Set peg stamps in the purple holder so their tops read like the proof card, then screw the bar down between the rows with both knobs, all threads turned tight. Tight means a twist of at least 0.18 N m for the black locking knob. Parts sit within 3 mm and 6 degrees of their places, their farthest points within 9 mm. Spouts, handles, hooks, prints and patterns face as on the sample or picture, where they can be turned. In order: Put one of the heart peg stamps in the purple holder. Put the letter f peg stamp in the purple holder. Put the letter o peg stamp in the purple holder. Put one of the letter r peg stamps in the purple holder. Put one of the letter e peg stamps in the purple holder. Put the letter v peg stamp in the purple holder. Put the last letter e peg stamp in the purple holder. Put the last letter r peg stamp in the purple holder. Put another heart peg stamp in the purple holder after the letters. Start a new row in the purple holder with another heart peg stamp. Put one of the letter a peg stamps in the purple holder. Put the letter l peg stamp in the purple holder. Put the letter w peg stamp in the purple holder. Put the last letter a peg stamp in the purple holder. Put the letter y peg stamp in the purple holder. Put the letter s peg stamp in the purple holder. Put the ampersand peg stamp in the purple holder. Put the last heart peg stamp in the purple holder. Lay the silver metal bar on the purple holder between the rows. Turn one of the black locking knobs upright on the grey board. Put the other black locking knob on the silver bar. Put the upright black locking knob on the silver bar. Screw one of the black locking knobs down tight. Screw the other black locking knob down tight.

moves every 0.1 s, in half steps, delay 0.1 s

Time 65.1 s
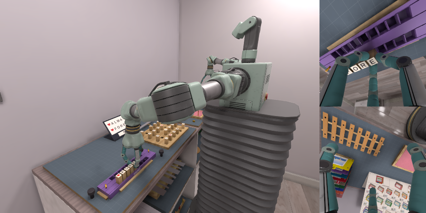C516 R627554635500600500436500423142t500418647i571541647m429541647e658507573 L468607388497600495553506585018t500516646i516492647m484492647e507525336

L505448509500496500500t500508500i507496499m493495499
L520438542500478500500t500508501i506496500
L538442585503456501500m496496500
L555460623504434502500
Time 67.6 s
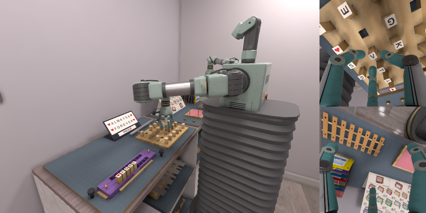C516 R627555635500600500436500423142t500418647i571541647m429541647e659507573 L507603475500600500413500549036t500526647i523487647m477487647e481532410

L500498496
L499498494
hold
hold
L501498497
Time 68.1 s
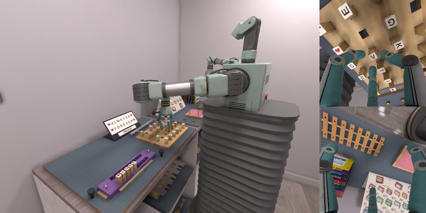C516 R627555635500600500436500423142t500418647i571541647m429541647e659507573 L506603474500600500413500549036t500526647i523487647m477487647e480532410

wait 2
L502512499t500495500i496503500m504503500
L502524499
L502530499t500495500i496503500m505503500
L502526499t500495500i495502500m505503500
L502518499t500495500i495502500m505503500
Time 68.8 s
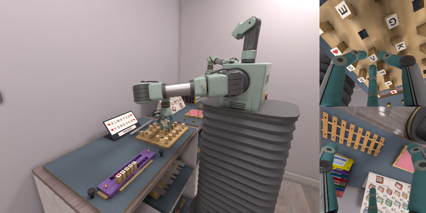C516 R627555635500600500436500423142t500418647i571541647m429541647e659507573 L507606474500600500413500549028t500522647i519489647m481489647e481533410

Lt500495500i495502500m505503500
L501502497t500495500i495503500m505503500
L501494497t500495500i500500499m501500500
L501474497t500498499i496502498m505502498
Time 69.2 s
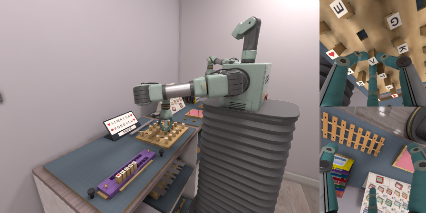C516 R627555635500600500436500423142t500418647i571541647m429541647e659507573 L507608475500600500413500549018t500516647i516491647m485492648e481535410

L500448496t500495497i491505495m509504495
L498414492501502502500i489506495m511506494
L492392479501510502500m510505495
L478396443500530500500t500496498i490504496
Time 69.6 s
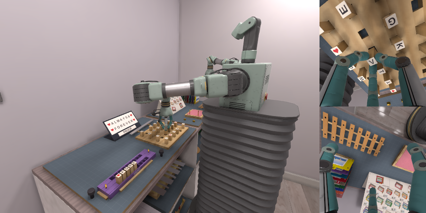C516 R627555635500600500436500423142t500418647i571541647m429541647e659507573 L507603474500600500413500549015t500514646i515492647m486493647e480531410

L460416403500554500500i490503496m510503496
L444448368497572499500
L435474348497584499500
L432490340497590499500
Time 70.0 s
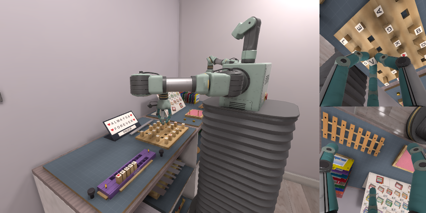C516 R627555636500600500436500423142t500418647i571541647m429541647e659507573 L502589464499600500425499566015t500514646i515492647m485493647e480521397

L431496339497592499500
L433498338496592500500
L434498339496592500500
L433498338496594500500
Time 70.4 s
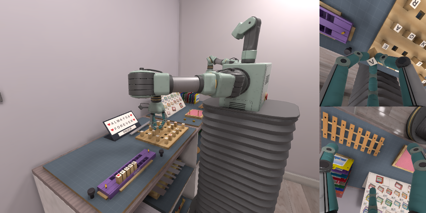C516 R627554635500600500436500423142t500418647i571541647m429541647e659507573 L491588440499600499462501592015t500514646i515492647m485493647e485518371

L433498338497594499500
L432498336497594499500
L432504340496592498500
L439526351495586499500
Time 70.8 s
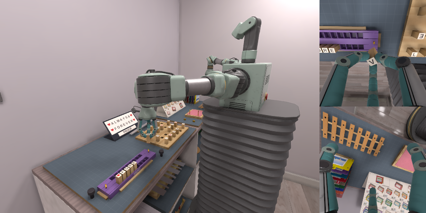C516 R627554635500600500436500423142t500418647i571541647m429541647e658507573 L481588416499600498508502600015t500514646i515492647m485493647e496519349

L446552372495576499500
L463572408497554499500i490503495m511503495
L479576445
L492556475
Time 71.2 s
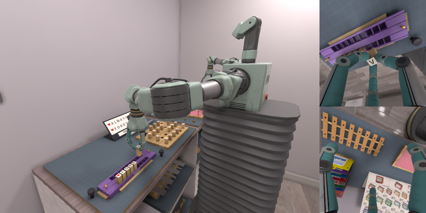C516 R627554635500600500436500423142t500418647i571541647m429541647e658507573 L472594396499600497547503588015t500514646i515492647m485493647e506524337

hold
hold
hold
hold
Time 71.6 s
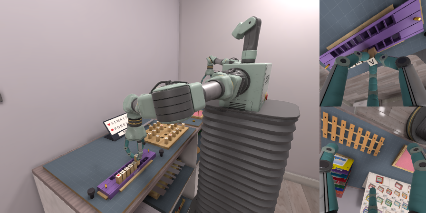C516 R626554635500600500436500423142t500418647i571541647m429541647e658507573 L471601393499600497552503585015t500514646i515492646m486493647e507525336

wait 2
L502498499500502500500t500497499i490502496m511502495
hold
L501500502499502503500
L501506502499502503500
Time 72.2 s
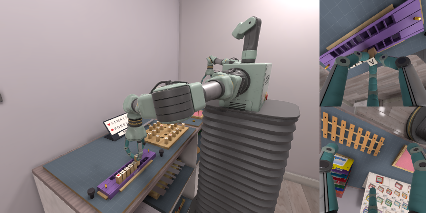C516 R627554635500600500436500423142t500418647i571541647m429541647e658507573 L471601393499600497553504585015t500514646i515492646m486492647e507525336

L501512502
L502518499
L502524499
L502526499
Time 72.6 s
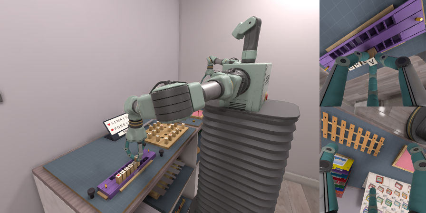C516 R627554635500600500436500423142t500418647i571541647m429541647e658507573 L471603394497600496553505584015t500514646i515492646m486492647e506525337

L502524499
L502518499
L502510499i489502496
Lt500498499
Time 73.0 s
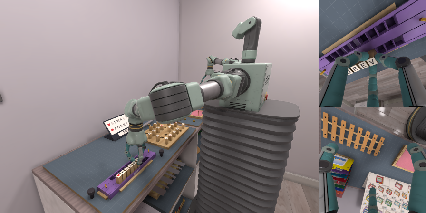C516 R627554635500600500436500423142t500418647i571541647m429541647e658507573 L471607394498600496553505584015t500514646i515492646m486492647e506525338

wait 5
L502500499
hold
hold
L502498499t500499499i492502497m509502496
Lt500499500i497501499m503501499
L502496499t500501500i501500500m499500500
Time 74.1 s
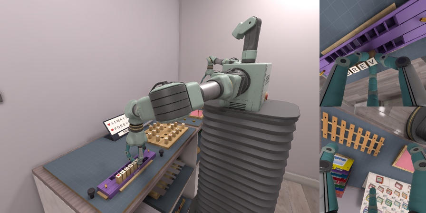C516 R627554635500600500436500423142t500418647i571541647m429541647e658507573 L471607394497600496553505584016t500514646i515491647m485492647e505525338

L502490499t500502500i502499500m498499500
L503466501500498500500t500504500i503498500m497498500
L503442505501490502500t500505500i503498500m497498500
L510436524501462502500t500509501i507496500m494496500
L519444545504430502500t500508501i505497500e480484521
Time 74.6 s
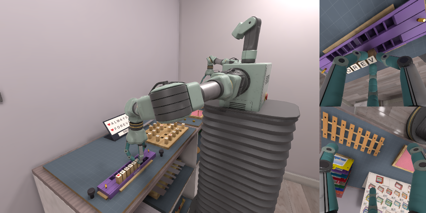C516 R626554635500600500436500423142t500418647i571541647m429541647e658507573 L471604394497600496553505585023t500518646i518490647m482491647e506525337

L526464561504404502500e466482536
L528478572504390502500e459480545
Re492498502 L529490573504386502500t500501500e456482551
L530496575504384502500
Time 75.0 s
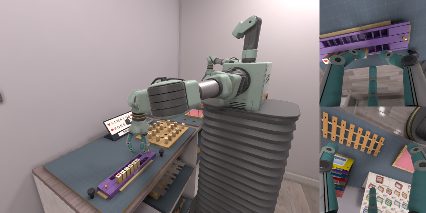C516 R627554635500600500436500424142t500418647i571541647m429541647e658507573 L474597402497600497515504599035t500525647i523487647m478487647e503523340

L530498575504382502500
L531498572504382502500
L531498572505382501500
L532498574505382501500
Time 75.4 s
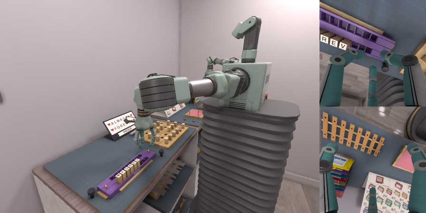C516 R627554635500600500436500424142t500418647i571541647m429541647e658507573 L478597413498600497457502590036t500526647i523487647m477487647e497521348

L530498575505382501500
L530498575503382501500e461498572
L530498575503382501500
L530498575503380501500
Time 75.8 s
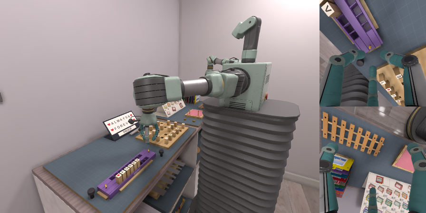C516 R627554635500600500436500423142t500418647i571541647m429541647e658507573 L483597424498600498413500550036t500526647i523487647m477487647e491521357

L530498575503380501500
L531498572503380501500
L529498573503382501500
L529498573504382500500
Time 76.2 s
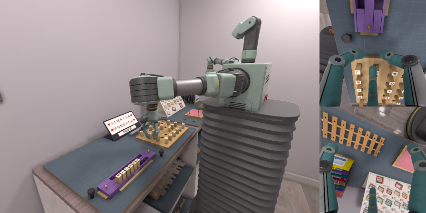C516 R627555635500600500436500423142t500418647i571541647m429541647e659507573 L487597436499600498400499491036t500526647i523487647m477487647e486522368

L530502575504382500500
L530508571504386500500e481526571
L525524559502406499500
L520540542502430499500
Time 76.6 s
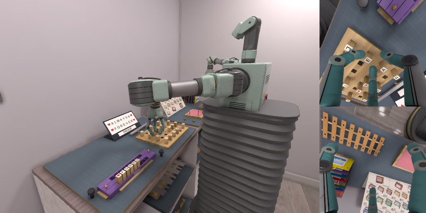C516 R627555635500600500436500423142t500418647i571541647m429541647e659507573 L491597447500600500423499436036t500526647i523487647m477487647e483526378

L511538523500458500500
L506526510
hold
hold
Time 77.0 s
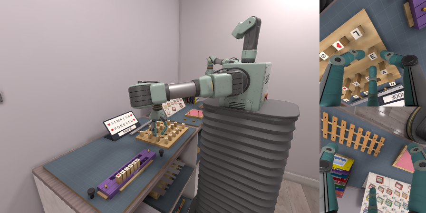C516 R627555635500600500436500423142t500418647i571541647m429541647e659507573 L494603453500600500446500416036t500526647i523487647m477487647e482531385

hold
hold
L499510498502500499500t500495500i496503500m505502500
L497524499t500494500i495503500m505503500
L497530499t500494500m505503500
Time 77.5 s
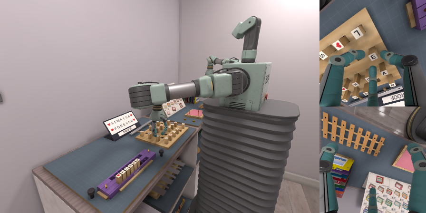C516 R627555635500600500436500423142t500418647i571541647m429541647e659507573 L494604453500600500447500415035t500525647i522487647m478488647e482531385

L496526498t500494500i495503500m505503500
L501516497t500494500i495503500m505503500
Lt500494500i495503500m505503500
Lt500494500i497502500
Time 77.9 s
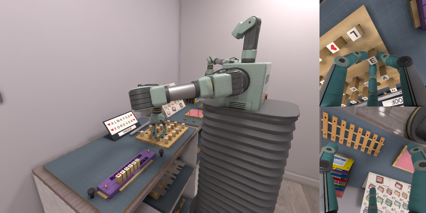C516 R627555635500600500436500423142t500418647i571541647m429541647e659507573 L493608453500600500447500415020t500517647i517491647m484491647e482533385

L501496497t500498499i496502498m504502498
L501474497t500496497i491504495m509504495
L500444496500502500500t500495496i489506494m511505494
L497408490501514502500i490505495
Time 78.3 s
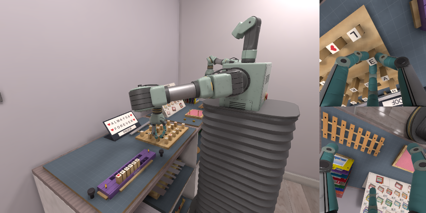C516 R627555635500600500436500423142t500418647i571541647m429541647e659507573 L493608453500600500447500415016t500514647i515492647m485492647e482533385

L494388478500530500500
L489398460500558500500i490504495
L484424445498584501500
L478456434498602501500
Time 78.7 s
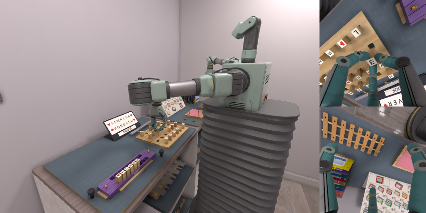C516 R627555635500600500436500423142t500418647i571541647m429541647e659507573 L493594451500600500438500422015t500514646i515492647m486493647e482526382

L477478428498612501500
L475490429497616499500e521474437
L477496428497616499500i490503496m510503495e523480436
L477498428497616499500e525480439
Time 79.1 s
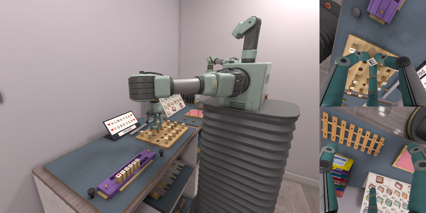C516 R627554635500600500436500423142t500418647i571541647m429541647e659507573 L489588442499600500406499465015t500514646i515492646m486493647e485520372

L477498428497616499500
L478498427497616499500
L478498427497618499500
L477498428497618499500
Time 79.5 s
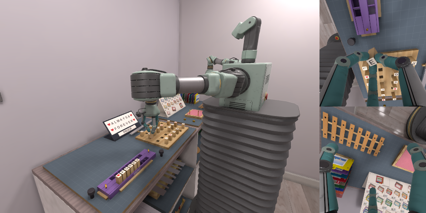C516 R627555635500600500436500423142t500418647i571541647m429541647e659507573 L485588431499600499403500524015t500513646i515492647m486492646e489518362

L476498426497618499500
L477498428497616499500
L477498428497616499500
L477498428497616499500
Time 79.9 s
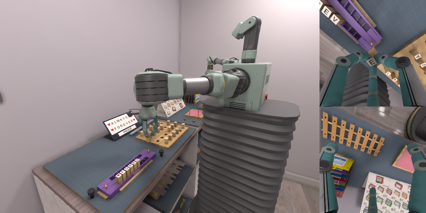C516 R627554635500600500436500423142t500418647i571541647m429541647e658507573 L482588421499600498434501575015t500513646i515492647m486492646e494518353

L477498428496616498500t500496499
L477500428496618498500
L477506428496618498500
L477524428496616498500
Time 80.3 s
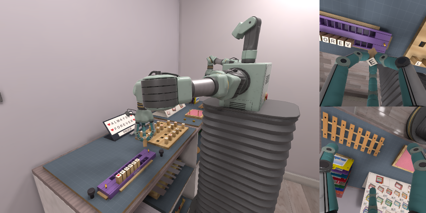C516 R627554635500600500436500423142t500418647i571541647m429541647e658507573 L478588410498600497487502599015t500514646i515492647m486492646e499520345

L479546431496610498500
L483566447496584498500
L490574467497554499500
L495558484
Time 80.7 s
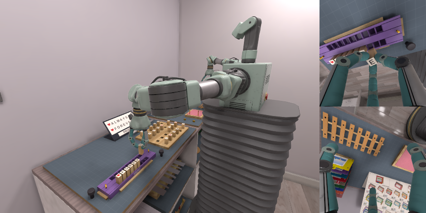C516 R627554635500600500436500423142t500418647i571541647m429541647e658507573 L474594400498600497542504591015t500514646i515492647m486492646e504523339

L500536493
L501514497500504500500t500497498i489503495m510503496
hold
hold
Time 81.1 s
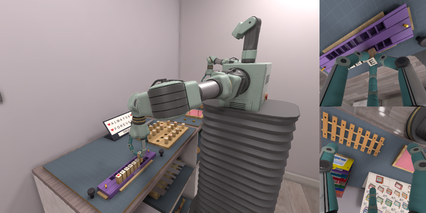C516 R626554635500600500436500423142t500418647i571541647m429541647e658507573 L474601398498600496552504585015t500514646i515492647m486492646e504524339

hold
L502498499501502502500
L503500498502504503500
L503506498
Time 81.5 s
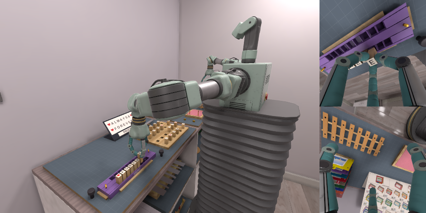C516 R627554635500600500436500423142t500418647i571541647m429541647e658507573 L474601398498600496553504585015t500514646i515492647m485492647e504524339

L503512498
L502520499
L502526499
L501526497t500497499m511502495
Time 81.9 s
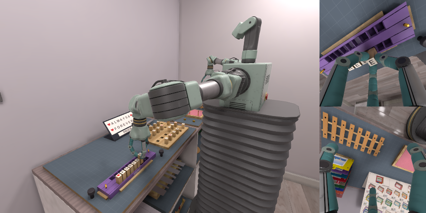C516 R627554635500600500436500423142t500418647i571541647m429541647e658507573 L474604398497600497554504584015t500514646i515492647m485492647e505524339

L501524497
hold
hold
Li489503495
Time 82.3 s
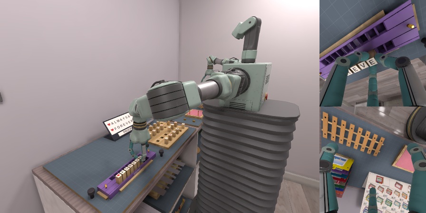C516 R627554635500600500436500423142t500418647i571541647m429541647e658507573 L474607398497600497554504584015t500514646i515492647m486492647e504525340

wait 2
Lt500499500i494501498m506501498
L502496499t500501500i499500500m501500500
L502494499t500502500i501499500m499499500
L502488499t500503500i502499500m498499500
L501466502500498500500t500504500i503498500m497498500
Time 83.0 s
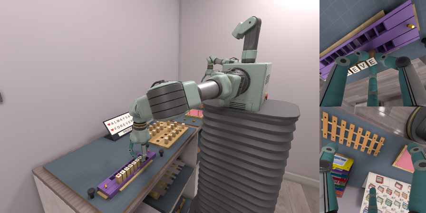C516 R627554635500600500436500423142t500418647i571541647m429541647e658507573 L474607398497600497554504584018t500515646i516491647m484492647e504525340

L500444507500490500500t500508500i507496499m493496499
L498438529503462501500t500509500
L495444551503430501500i504497500
L494464573504406502500m498498500e452480560
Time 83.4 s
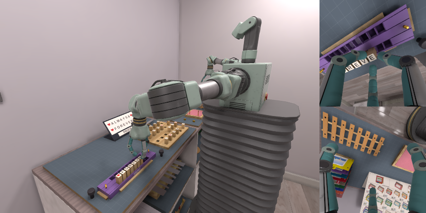C516 R627554635500600500436500423142t500418647i571541647m429541647e658507573 L474601399497600497550504586031t500522646i521488646m479489646e504524339

L492480586504392502500e443478573
L492492590505386501500e443478577
L492496590505384501500e446486578
L492496590505384501500
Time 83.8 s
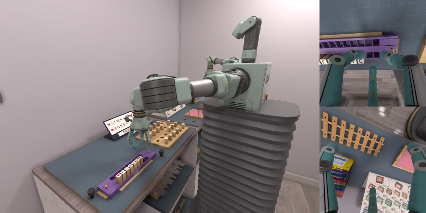C516 R627554635500600500436500423142t500418647i571541647m429541647e658507573 L473597411497600497502503600036t500526646i523487647m477487646e497521348

L494496589504384502500
L494498589503382501500
L492498590503382501500
L492498590504382500500
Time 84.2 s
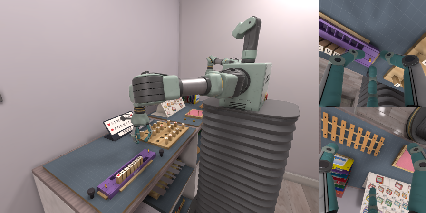C516 R627554635500600500436500423142t500418647i571541647m429541647e659507573 L471597425498600498445501584036t500526646i523486647m477487646e490520360

L492498590505384501500
L492498590504384502500
L492498590504384502500
L492498590503382501500e475514589
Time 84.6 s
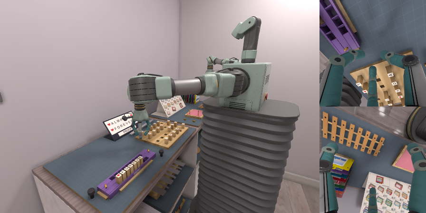C516 R627555635500600500436500423142t500418647i571541647m429541647e659507573 L470597439499600499407499538036t500526646i523486647m477487646e485522372

L492498590503382501500
L492498590503382501500
L494498589503384501500
L494500589503384501500
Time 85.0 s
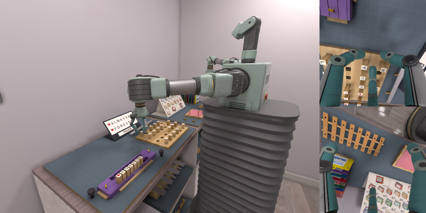C516 R627555635500600500436500423142t500418647i571541647m429541647e659507573 L469597452499600499402499478036t500526646i523486647m477487646e481524385

L494506585504388500500
L495524570502406499500
L495542551502432499500
L498540529502460499500
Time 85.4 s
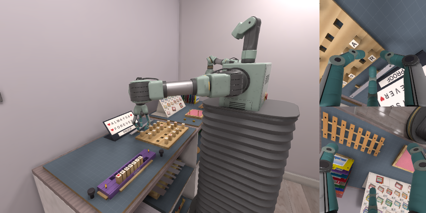C516 R627555635500600500436500423142t500418647i571541647m429541647e659507573 L468598466500600500430499429036t500526646i523486647m477487646e480528397

hold
hold
hold
L501498497
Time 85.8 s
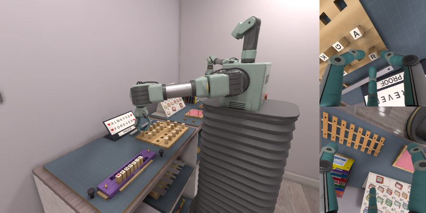C516 R627555635500600500436500423142t500418647i571541647m429541647e659507573 L467603470500600500443500417036t500526646i523486647m477487646e480533401

hold
hold
hold
L500498496500498500500
L500496496
